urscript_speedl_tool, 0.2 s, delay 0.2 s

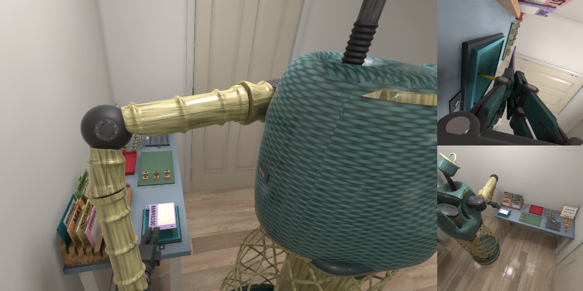R -191 729 576, -5 8 100, -2 -100 8, 3. Base. Camera 1596, 4 50 87, 100 -8 0

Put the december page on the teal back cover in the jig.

speedl(in_tool([0.001, -0.010, 0.001, 0.00, 0.00, 0.00]), a=5)
rq_move(255)
set_base([0.000, 0.000, 0.00])
